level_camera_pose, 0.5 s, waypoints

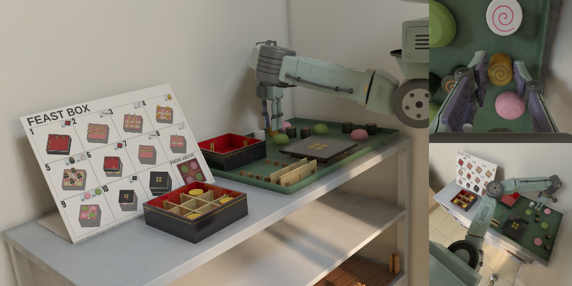R 157 407 1591, 0 100 1, -66 -1 75, 32. Base. Camera 458, -3 28 96, 100 10 0
R539602648500600501434499575032 B500500500

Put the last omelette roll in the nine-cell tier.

R539595648500600501433500575031
